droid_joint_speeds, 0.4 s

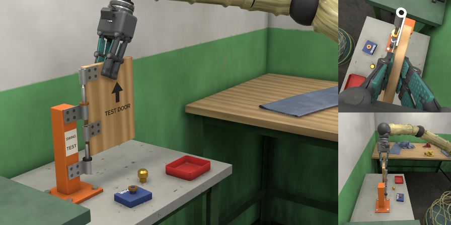R joints 110 26 83 78 124 79 -43, 838 30 290, -4 41 -91, 100 8 -1, 16. Torso joints 485. Camera -120 894 555, 63 -72 -28, -76 -65 -1

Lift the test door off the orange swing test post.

[0.01, 0.06, 0.01, -0.02, 0.01, 0.06, -0.06, 1.00, 0.000]
